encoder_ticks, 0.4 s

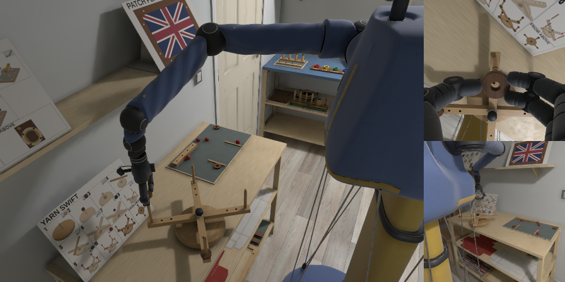R joints 94 -7 -115 68 -67 13 -127, 807 233 240, -1 0 -100, 41 -91 0, 32, tips 0 -29 158, 15 26 159, -15 26 159. Torso joints 948. Base. Camera 283 993 1112, 25 -78 -58, -96 -28 -4
3112,1963,738,2819,1282,2193,599,32,0,-29,158,15,26,159,-15,26,159,948,0,0,2048

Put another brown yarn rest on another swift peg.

3085,1952,721,2789,1301,2184,586,17,0,-23,156,15,23,158,-15,22,158,948,0,0,2048
